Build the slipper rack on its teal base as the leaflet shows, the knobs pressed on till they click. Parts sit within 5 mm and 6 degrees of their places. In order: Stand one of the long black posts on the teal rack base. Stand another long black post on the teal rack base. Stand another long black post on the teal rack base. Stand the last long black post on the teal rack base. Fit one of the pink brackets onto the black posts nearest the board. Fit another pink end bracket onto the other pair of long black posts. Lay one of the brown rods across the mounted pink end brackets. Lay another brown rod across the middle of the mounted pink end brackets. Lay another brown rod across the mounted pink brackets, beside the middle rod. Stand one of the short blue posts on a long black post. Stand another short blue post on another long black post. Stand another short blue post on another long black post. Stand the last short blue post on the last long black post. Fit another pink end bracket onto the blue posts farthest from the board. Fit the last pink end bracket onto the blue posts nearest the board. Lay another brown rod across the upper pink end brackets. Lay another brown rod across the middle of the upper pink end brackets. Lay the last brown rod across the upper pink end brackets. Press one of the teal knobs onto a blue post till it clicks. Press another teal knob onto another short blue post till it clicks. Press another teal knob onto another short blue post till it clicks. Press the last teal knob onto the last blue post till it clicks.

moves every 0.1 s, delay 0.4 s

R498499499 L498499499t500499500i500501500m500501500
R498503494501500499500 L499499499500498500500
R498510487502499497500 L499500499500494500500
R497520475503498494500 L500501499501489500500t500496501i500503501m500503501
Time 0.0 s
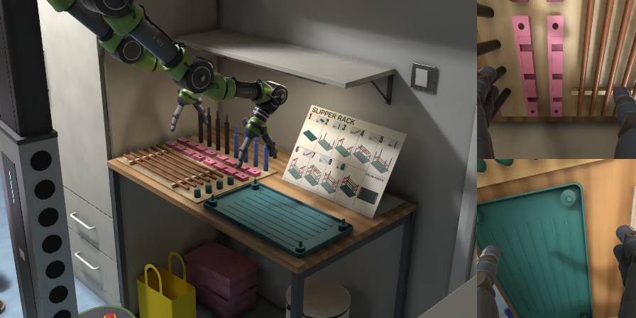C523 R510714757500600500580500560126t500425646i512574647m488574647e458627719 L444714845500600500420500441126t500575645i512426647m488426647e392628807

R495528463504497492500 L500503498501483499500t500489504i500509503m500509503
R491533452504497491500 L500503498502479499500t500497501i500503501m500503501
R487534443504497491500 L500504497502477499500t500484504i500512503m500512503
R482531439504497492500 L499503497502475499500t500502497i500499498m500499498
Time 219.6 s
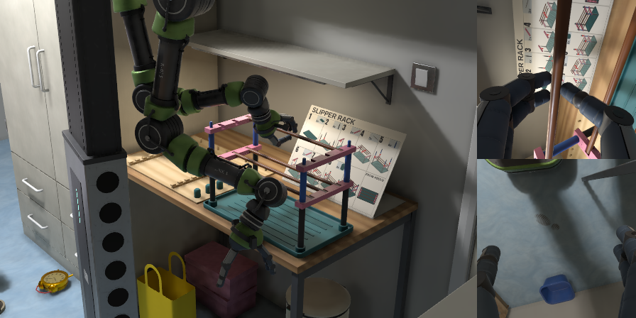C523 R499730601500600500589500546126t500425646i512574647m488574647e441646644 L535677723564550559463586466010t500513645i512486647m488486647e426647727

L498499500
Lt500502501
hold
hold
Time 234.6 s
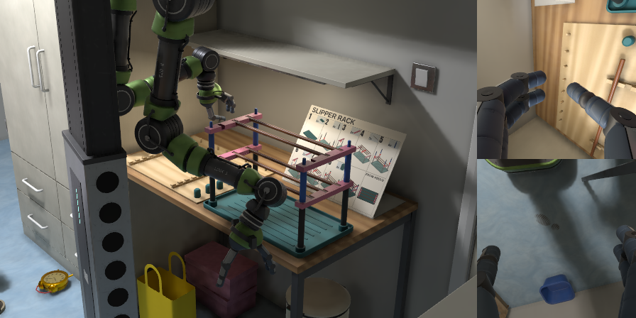C523 R499730601500600500589500546126t500425646i512574647m488574647e441646644 L480686790545578543439562451024t500521646i512480647m488480647e399647723

L458550538489499512500
L455550536488499512500
L454549534488499512500
L453548533488498512500
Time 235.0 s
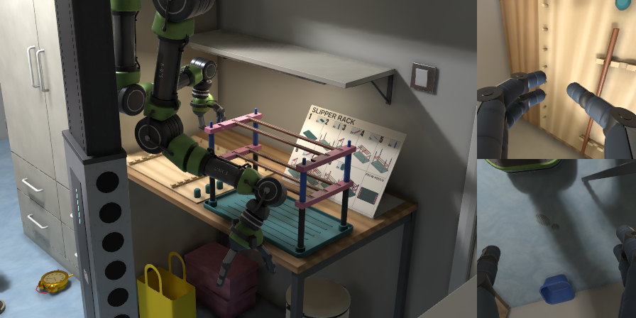C523 R499730601500600500589500546126t500425646i512574647m488574647e441646644 L470703804535587534433549444024t500521646i512480647m488480647e407649727

L454545530488498511500
L457540526489499510500
L465531520491499508500
L474523514494499506500
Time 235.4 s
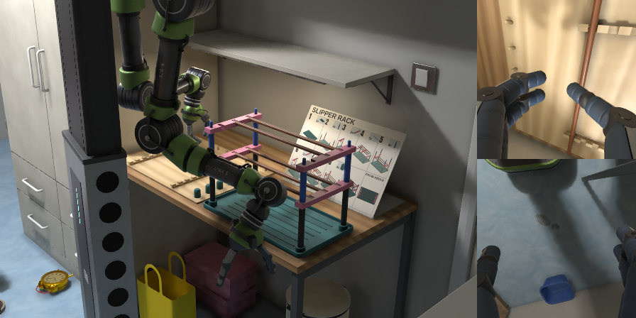C523 R499730601500600500589500546126t500425646i512574647m488574647e441646644 L456719815524594523428533438024t500521646i512480647m488480647e414649738

L484513508
hold
hold
hold
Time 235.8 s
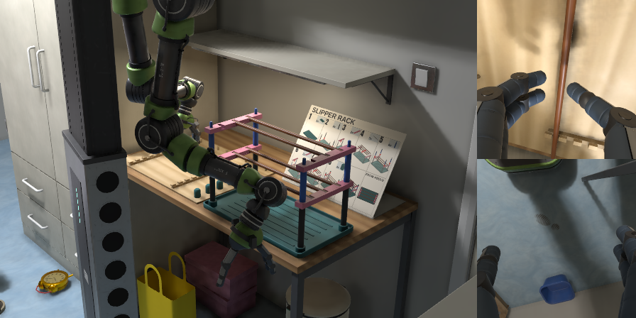C523 R499730601500600500589500546126t500425646i512574647m488574647e441646644 L444730822515598512427519435024t500521646i512480647m488480647e418647749

hold
hold
hold
L500500499
L501500499
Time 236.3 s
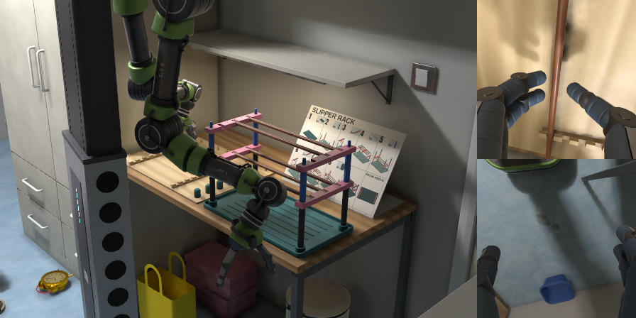C523 R499730601500600500589500546126t500425646i512574647m488574647e441646644 L442732823513598512427517434024t500521646i512480647m488480647e418647751

hold
L500499499
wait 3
L501506500t500499500i500501500m500501500
L502513501
L503520502i500502500
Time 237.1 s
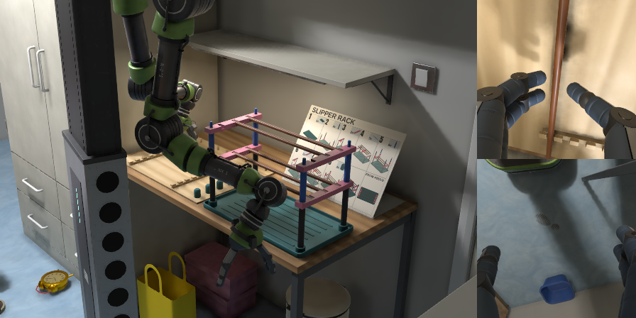C523 R499730601500600500589500546126t500425646i512574647m488574647e441646644 L442732823513598512427517434024t500521646i512480647m488480647e419647751

L503523502t500495500i500504500m500504500
L502523502t500494500i500505500m500505500
L502519501t500494500i500505500m500505500
L501512500t500494500i500505500m500505500
Lt500494500i500505500m500505500
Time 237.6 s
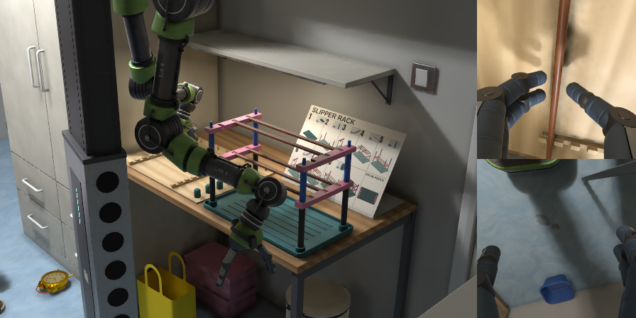C523 R499730601500600500589500546126t500425646i512574647m488574647e441646644 L443736823513598512427517434022t500520646i512481647m488481647e420646754

L500501500500500500500t500499500i500503500m500505500
Lt500496498i500503499m500503499
Lt500491495i500506497m500506497
Lt500486493i500510495m500509495
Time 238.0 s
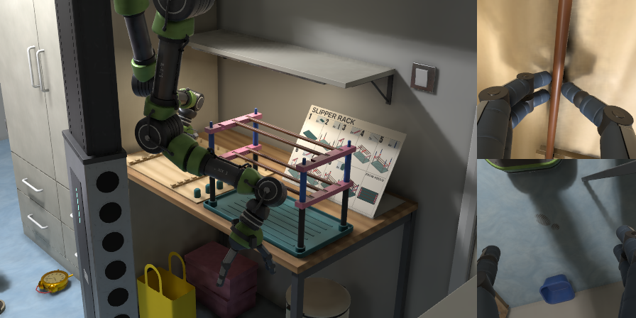C523 R499730601500600500589500546126t500425646i512574647m488574647e441646644 L443742824513598511427517434010t500513646i512486647m488486647e421645757

L499500499
hold
L499498499
L500490499t500488495
